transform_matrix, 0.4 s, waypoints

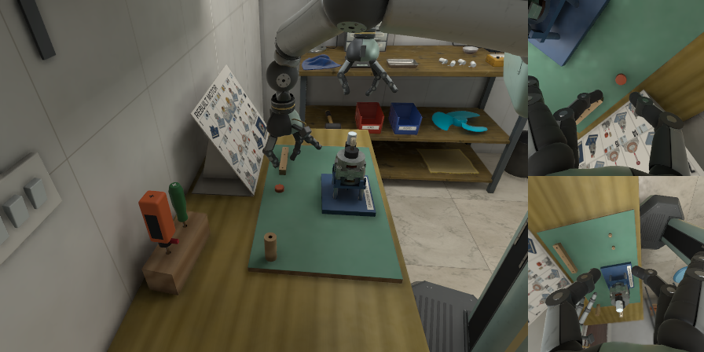R 463 -140 1079, -4 17 -98, -99 -17 1, 45, tips 0 -32 145, 23 102 129, 0 31 147, -23 103 129. L 594 138 967, -2 -2 -100, 54 84 -2, 39, tips 0 29 145, 23 -103 129, 0 -27 147, -23 -103 129. Base. Camera 310 859 1459, 36 -73 -58, -91 -41 -4
right matrix: 0.168 -0.985 -0.035 0.463 -0.970 -0.171 0.172 -0.140 -0.176 0.005 -0.984 1.079; gripper: 0.045; thumb: 0.000 -0.032 0.145; index: 0.023 0.102 0.129; middle: 0.000 0.031 0.147; ring: -0.023 0.103 0.129
left matrix: -0.838 0.545 -0.018 0.594 0.545 0.838 -0.017 0.138 0.006 -0.024 -1.000 0.967; gripper: 0.039; thumb: 0.000 0.029 0.145; index: 0.023 -0.103 0.129; middle: 0.000 -0.027 0.147; ring: -0.023 -0.103 0.129
base: 0.000 0.000 0.000

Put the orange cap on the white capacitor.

right matrix: 0.168 -0.985 -0.036 0.463 -0.970 -0.172 0.172 -0.140 -0.176 0.006 -0.984 1.079; thumb: 0.000 -0.032 0.144; index: 0.023 0.102 0.130; middle: 0.000 0.030 0.146
left matrix: -0.845 0.534 -0.012 0.609 0.534 0.845 -0.023 0.140 -0.003 -0.026 -1.000 0.893; middle: 0.000 -0.028 0.147
